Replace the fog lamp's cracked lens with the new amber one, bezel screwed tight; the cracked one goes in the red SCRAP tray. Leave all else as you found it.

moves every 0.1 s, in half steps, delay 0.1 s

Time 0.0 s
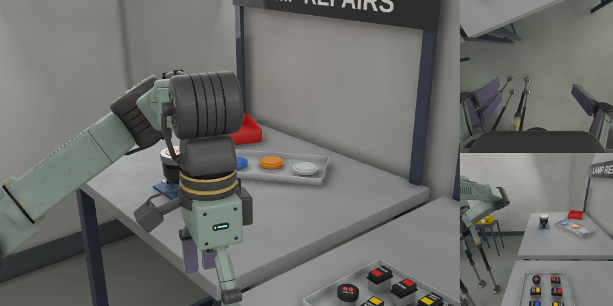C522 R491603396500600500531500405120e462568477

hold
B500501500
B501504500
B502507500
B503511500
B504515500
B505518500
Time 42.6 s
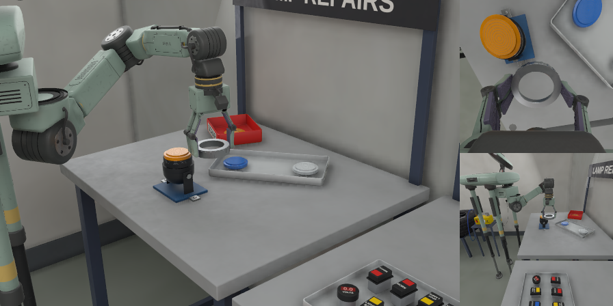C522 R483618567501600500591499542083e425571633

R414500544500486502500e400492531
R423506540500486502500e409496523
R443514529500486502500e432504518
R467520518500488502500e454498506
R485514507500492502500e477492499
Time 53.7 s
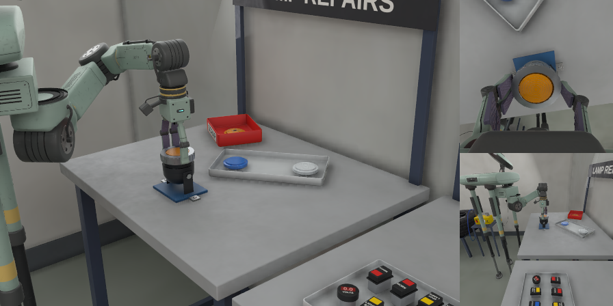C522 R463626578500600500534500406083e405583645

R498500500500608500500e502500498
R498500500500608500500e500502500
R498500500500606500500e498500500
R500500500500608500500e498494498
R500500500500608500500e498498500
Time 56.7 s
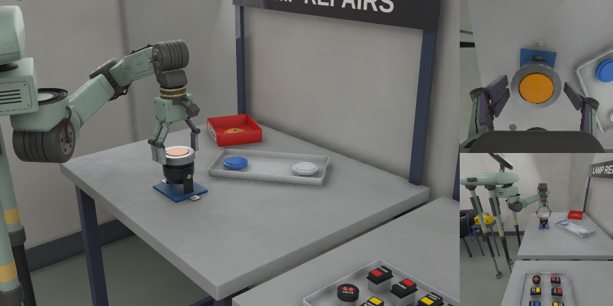C522 R463627578500600500573500568099e411595646

R500496500
R500476500500498500500
R500452498500494500500e501466494
R502434491502490502500e509444486
R504424483502486502500e518438480
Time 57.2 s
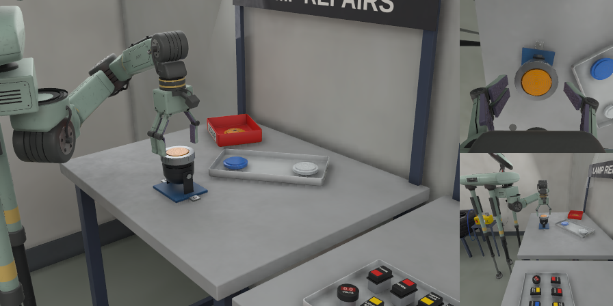C522 R463620577500600500572500570099e411592645

R507440478500486500500e516448480
R507462478498486500500
R503484487
R501494496500496500500
R500500500
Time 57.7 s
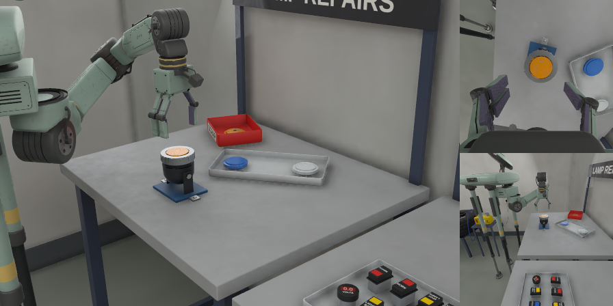C522 R464608573500600500564500577099e415580641

hold
hold
hold
hold
hold
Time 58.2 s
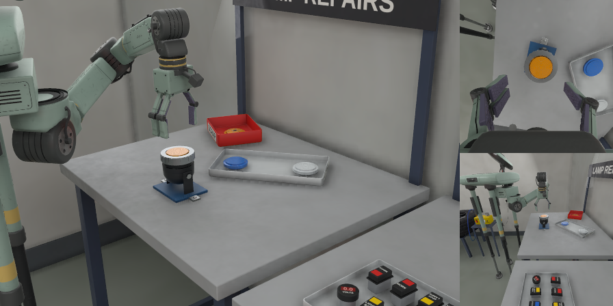C522 R464608573500600500563500577099e415580641

hold
hold
hold
hold
hold
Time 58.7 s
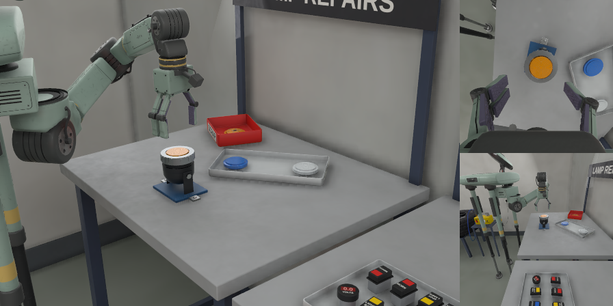C522 R464608573500600500564500577099e415580641

done
